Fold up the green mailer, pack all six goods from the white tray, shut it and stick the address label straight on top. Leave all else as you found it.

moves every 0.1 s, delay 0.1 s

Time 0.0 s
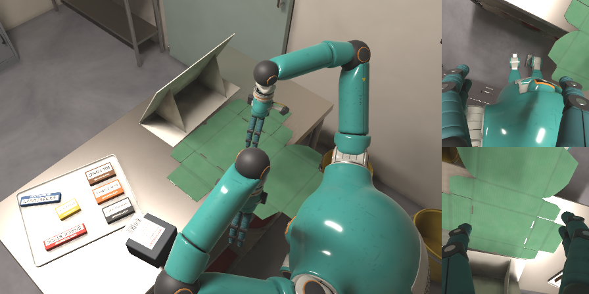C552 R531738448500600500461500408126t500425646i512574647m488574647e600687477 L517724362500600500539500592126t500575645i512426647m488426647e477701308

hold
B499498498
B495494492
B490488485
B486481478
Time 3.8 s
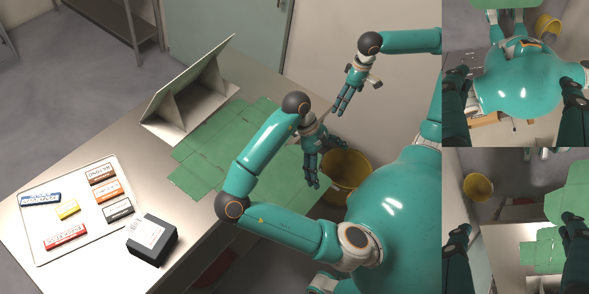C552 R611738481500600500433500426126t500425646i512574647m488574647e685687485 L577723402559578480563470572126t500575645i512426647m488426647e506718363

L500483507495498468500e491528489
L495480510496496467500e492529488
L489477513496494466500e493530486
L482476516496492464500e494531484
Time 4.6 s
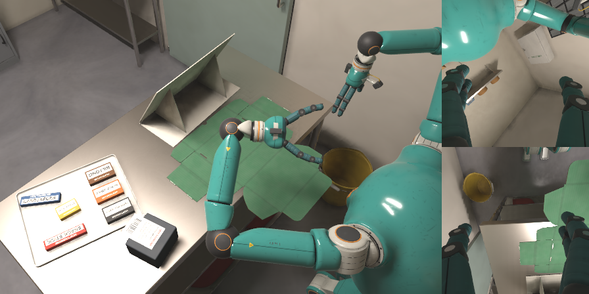C552 R611738481500600500433500426126t500425646i512574647m488574647e685687485 L560701417599485502490444582126t500575645i512426647m488426647e501743349

L428493528495477464500e502529474
L416502526494474464500e504527471
L406516523493471465500e506527469
L399528518491469466500e508525468
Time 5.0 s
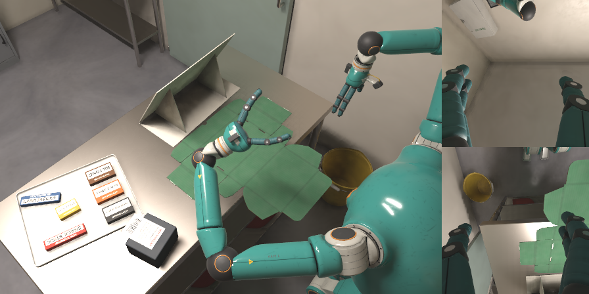C552 R611738481500600500433500426126t500425646i512574647m488574647e685687485 L524701429570440539436471571126t500575645i512426647m488426647e503755337

L399537516487469467500e508521472
L418535524481476470500e506515483
L451521536479487474500e502507499
L474510543480494477500e499502509
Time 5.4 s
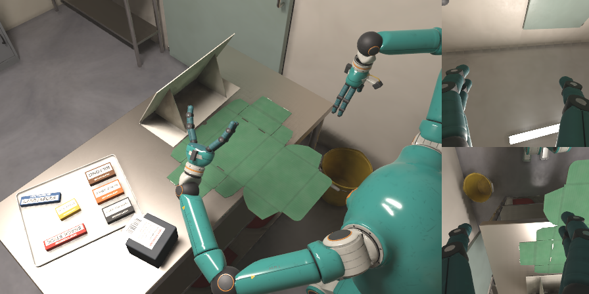C552 R611738480500600500433500426126t500425646i512574647m488574647e685687485 L488714441523435572413520545126t500575645i512426647m488426647e505761331

L483509542480496478500e498501512
L485512539480497478500e498499513
L487513536481496478500
L489516533482495478500
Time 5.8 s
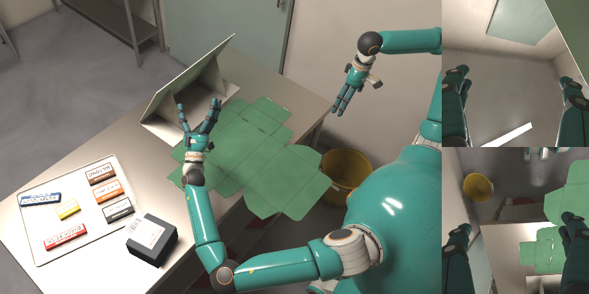C552 R611738481500600500433500426126t500425646i512574647m488574647e685687485 L480720458499454589424558529126t500575645i512426647m488426647e504761336

L491518529483495478500
L493519525483495478500
L493518520484494478500e498497513
L490512512486493476500e498494512
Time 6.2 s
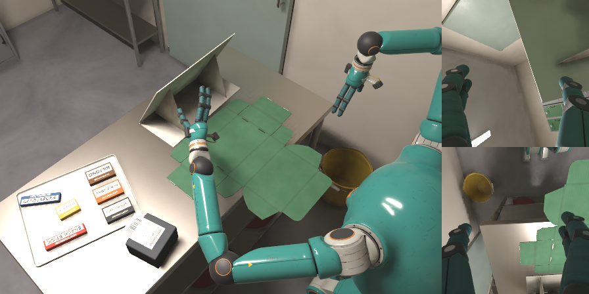C552 R611738481500600500433500426126t500425646i512574647m488574647e685687485 L476729469481481596446584506126t500575645i512426647m488426647e503760342

L486502503489492472500e497488509
L484489495493491468500e497482504
L484483488495491466500e497480502
L488481484497491466500e497478501
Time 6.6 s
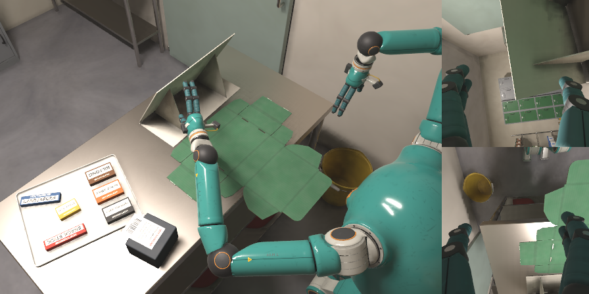C552 R611738481500600500433500426126t500425646i512574647m488574647e685687485 L469727467466505594490599491126t500575645i512426647m488426647e502753345

L493484482497491467500e498480499
L498484481497492469500e498479501
L500491481496492471500
L498504479494491472500
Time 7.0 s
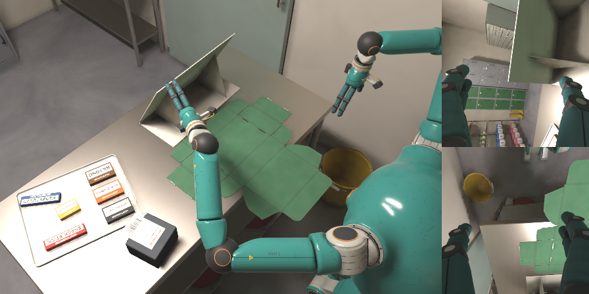C552 R611738481500600500433500426126t500425646i512574647m488574647e685688485 L467722459462527588538592488126t500575645i512426647m488426647e501745345

L495519477492492473500
L492534475490492473500e500501497
L492542475488493475500e501509496
L494545475488494476500e501509495
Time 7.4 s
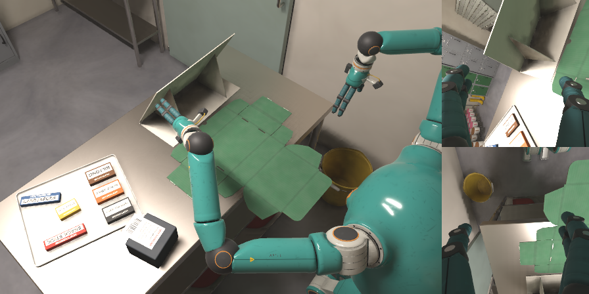C552 R611738481500600500433500426126t500425646i512574647m488574647e685687485 L465735448468554578572568483126t500575645i512426647m488426647e501745343

L497541475489495479500e500507496
L500534476490496481500e501507494
L502529479491497483500e501506496
L503523481492497486500e501504496
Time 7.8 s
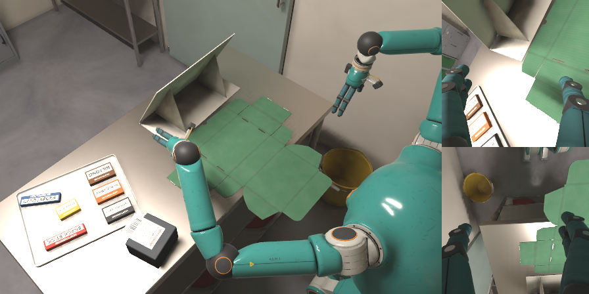C552 R611738481500600500433500426126t500425646i512574647m488574647e685687485 L465751437482572567589541480126t500575645i512426647m488426647e501748340

L504521483492497488500e500503499
L504515486494498490500
L504511490496499492500
L502507493497499495500
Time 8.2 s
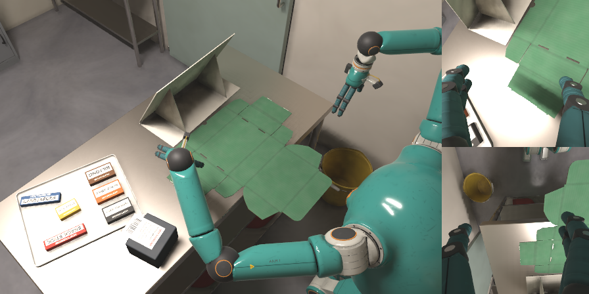C552 R611738481500600500433500426126t500425646i512574647m488574647e685687485 L467758431492580560595525480126t500575645i512426647m488426647e502750339

L501504496498500497500
hold
hold
hold
hold
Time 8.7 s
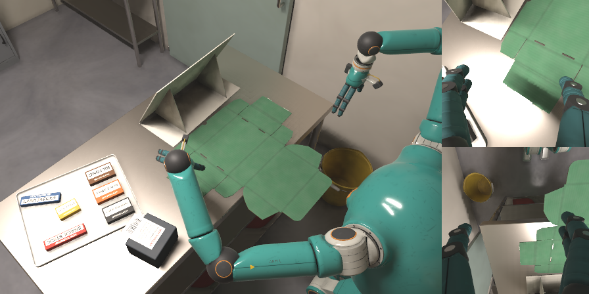C552 R611738481500600500433500426126t500425646i512574647m488574647e685687485 L467759430494581558595522480126t500575645i512426647m488426647e502750339

R500500503500502501500
R501499508501507502500
R503499513501512504500
R504499518501516506500e515508503
R504500523500520508500e518510503
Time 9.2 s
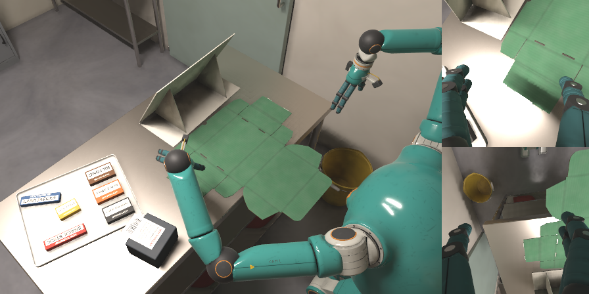C552 R611738485496600501424497435126t500425646i512574647m488574647e689690486 L467759430494581558595522480126t500575645i512426647m488426647e502750339

R504500527500524510500e519514505
R504502530498527511500e520519507
R504505532497530512500e520522509
R503508534495532512500e519526511
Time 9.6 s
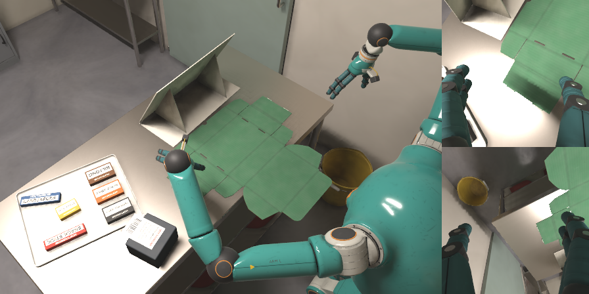C552 R613738497481598503407483467126t500425646i512574647m488574647e698698489 L467759430494581558595522480126t500575645i512426647m488426647e502750339

R500510533493532512500e515528513
R497514531491533512500e512532515 L500501500
R492518529490533513500e508534516
R486521525489531512500e502534517
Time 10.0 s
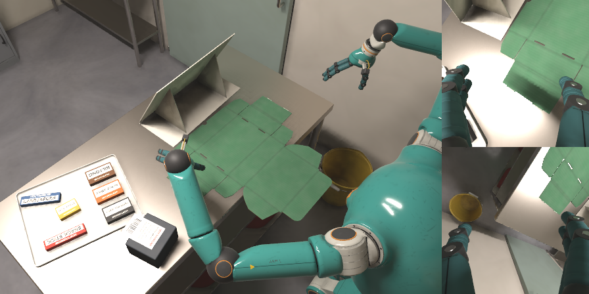C552 R612743511465594505408465518126t500425646i512574647m488574647e703711496 L467759430494581558595522480126t500575645i512426647m488426647e502750339

R479522519487528511500e495534518
R474523514486526510500e489532519
R468522509486524509500e485529518
R464520503487522508500e479524517
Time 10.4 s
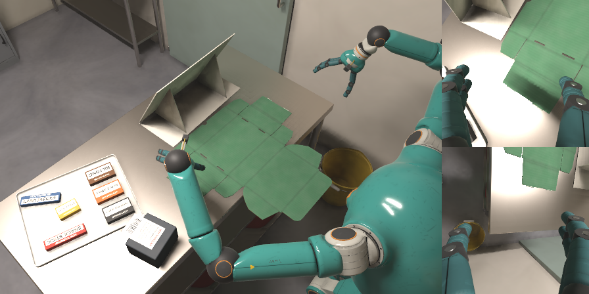C552 R602753519452588503430460559126t500425646i512574647m488574647e698725504 L467759430494581558595522480126t500575645i512426647m488426647e502750339

R463519498487519507500e475522516
R462516493488517506500e473518514
R463514491490514504500e475511511
R465511488491511504500e475508509
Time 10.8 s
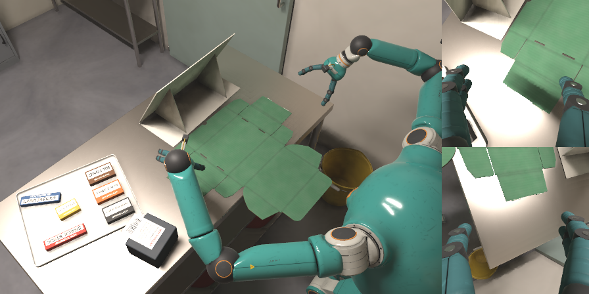C552 R585760517445584501453468583126t500425646i512574647m488574647e687733510 L467759430494581558595522480126t500575645i512426647m488426647e502750339

R469507487493510504500e477506508
R474507488494508502500e481504506
R479505489495506502500e483501504
R484503491497504502500e486503503
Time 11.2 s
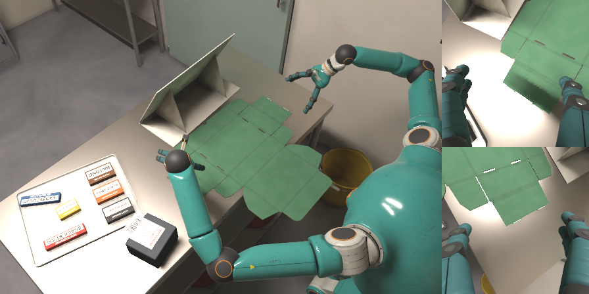C552 R572764512442582500466476591126t500425646i512574647m488574647e678735513 L467759430494581558595522480126t500575645i512426647m488426647e502749339

R490502494498502501500e491503502
R495501497e495501501
Re500499500
hold
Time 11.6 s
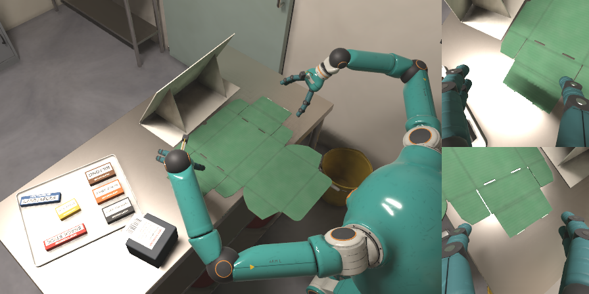C552 R568764509441581500469478593126t500425646i512574647m488574647e675736513 L467759430494581558595522480126t500575645i512426647m488426647e502750339

hold
hold
L483507515t500492500i500508500m500508500
Rt500504500i500496500m500496500 L466514531t500488500i500512500m500512500
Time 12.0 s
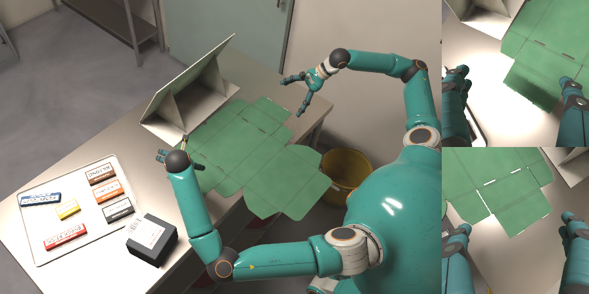C552 R568764509441581500469478592126t500425646i512574647m488574647e675736513 L464760432494581559595522480126t500574646i512428647m488428647e501750342

Rt500512500i500488500m500488500 L460520538t500489500i500511500m500511500
R500504500 L462523537t500491499i500511499m500511499
R498522497t500510499i500489499m500489499 L468531532500499501500t500493500i500511500m500511500
R495539495t500507499i500489499m500490499 L475536525t500494500i500511500m500511500
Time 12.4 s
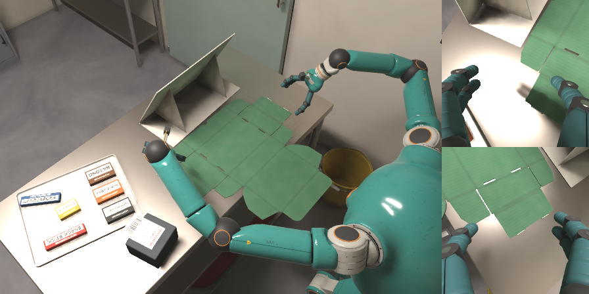C552 R568768509441581500469478593107t500437646i512561647m488561647e675737514 L449770448495581559596521479100t500560646i512443647m488443647e503747365

R495530496t500506500i500489500m500489500 L485526515t500494500i500512500m500512500
R498511499t500506500i500488500m500488500 L494510505t500493500i500511500m500511500
Rt500506500i500489500m500488500 Lt500493500i500505500m500505500
Rt500508500i500495500m500495500 L500500499t500492500i500504500m500504500
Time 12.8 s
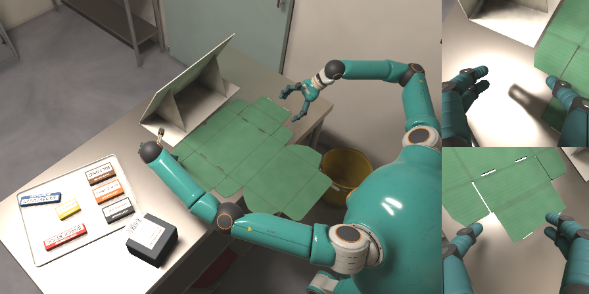C552 R567776508441581500469478592086t500445645i512548646m488548647e675740514 L445777451494581559596522480080t500552646i512455647m488455647e505747371

Rt500508500i500495500m500495500 Lt500492500
Rt500509500 Lt500496500i500508500m500508500
Rt500501500i500495500m500495500 Lt500499500i500501500m500501500
Rt500510500i500488499m500488499 Lt500501500
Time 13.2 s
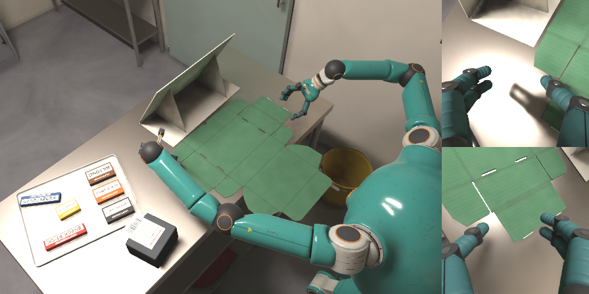C552 R567776508441581500469478593073t500453645i512543646m488543646e675740514 L445777451494581559595522480069t500546646i512460647m488460647e505747371

Rt500502500i500500501m500500501 Lt500498500
R499502500t500505500i500498500m500498500 L500502499
R495509499t500499500i500506500m500506500 L502509496
R492514499 L503514494
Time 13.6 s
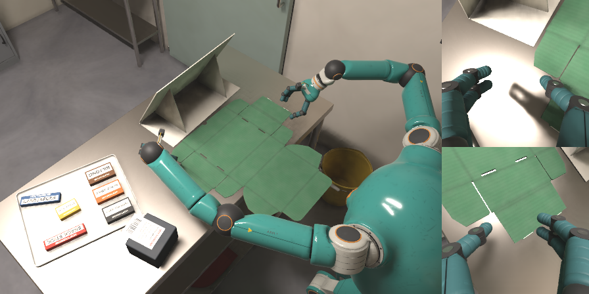C552 R566777508441581500469478593065t500457646i512539647m488539647e674741514 L445778451494581559595522480070t500545646i512458647m488458647e505749369

R494510499 L502511496
hold
hold
hold
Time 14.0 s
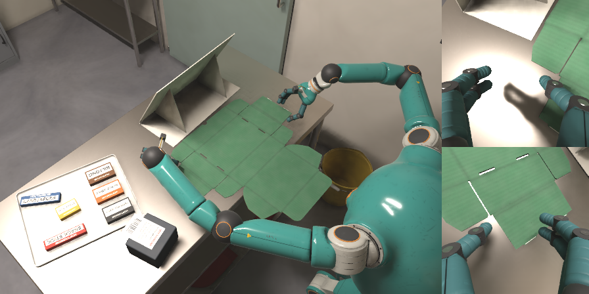C552 R564780508441581500469478593069t500456646i512543646m488543646e673743514 L446781450493581559595522480070t500545646i512458647m488458647e504751367

R500501500
R500503500 L500503500
R500505500 L500505500
R500506500 L500506500
R500505500 L500506500
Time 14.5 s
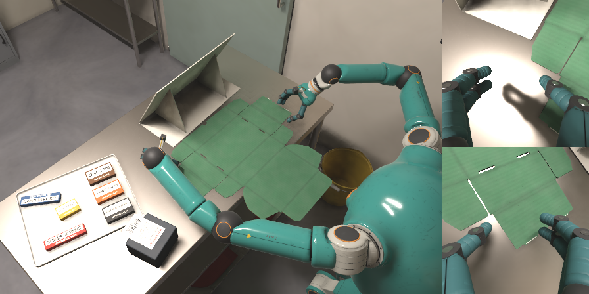C552 R564781508441581500469478593069t500456646i512543646m488543646e673744514 L446782450494581559595522480070t500545646i512458647m488458647e504752367

R500505500 L500506500
R500506500 L500505500
R500507500 L500505500
R500506500 L499508500
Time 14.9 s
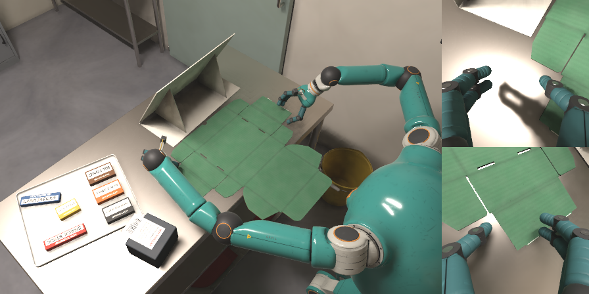C552 R564784508441581500469478593069t500456646i512543646m488543646e673744514 L446784450494580559596522480069t500544646i512458647m488458647e504753367

R500500500 L499500500
hold
Rt500498500 Lt500501500
hold
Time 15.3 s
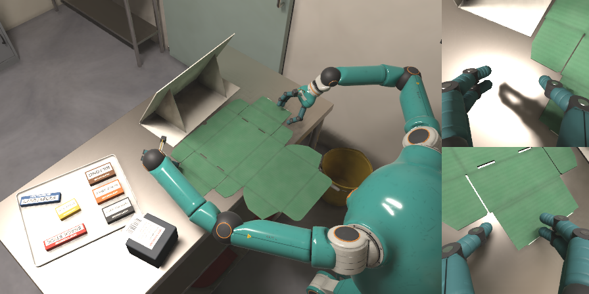C552 R564784508441581499469478593069t500457646i512543646m488543646e673744514 L446784450494581559596522480069t500544646i512458647m488458647e504753367

hold
hold
R498500500t500499500 L501501500
R495502501 L504503501
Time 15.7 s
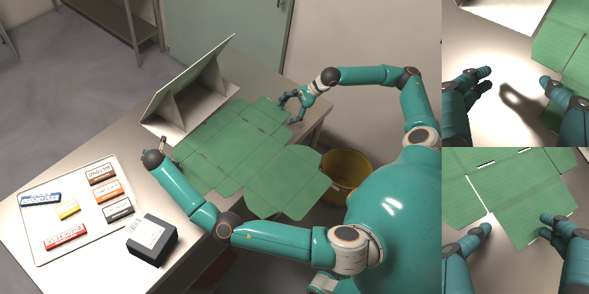C552 R564784508441581499469478593070t500456645i512543646m488543646e673745514 L446784450494581559596522480069t500544646i512458647m488458647e504753367

R493504502500501500500 L507504501499500500500
R492506503 L509505501
R492506503 L510505499
R494506502t500501500 L511505492t500504500
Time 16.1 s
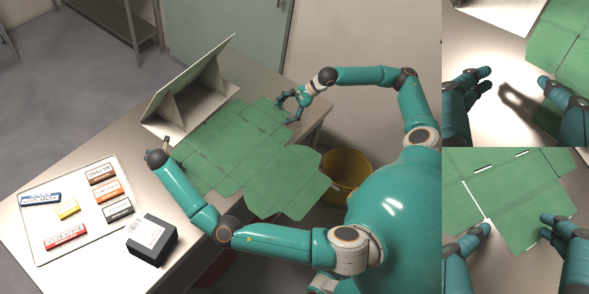C552 R561784508441581499470479593071t500455645i512543646m488543646e670746514 L450784450493581558596522480066t500541645i512458647m488458647e504756364

R495505500 L513505484t500505500
R496505498502500499500 L513505476
R496504498502499500500t500501501 L514505472t500506500
R496504498501499500500 L514505470t500506500
